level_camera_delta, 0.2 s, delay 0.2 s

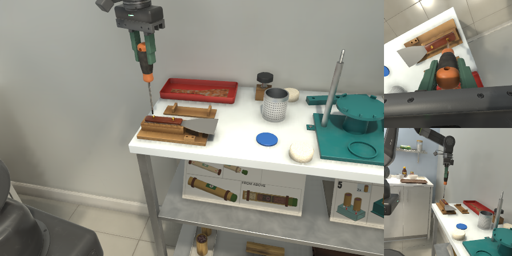R -130 265 689, 0 100 0, -83 0 56, 31. Base. Camera 492, -3 58 82, 100 5 0

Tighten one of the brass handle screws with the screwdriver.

R501508501500500500491 B500500500
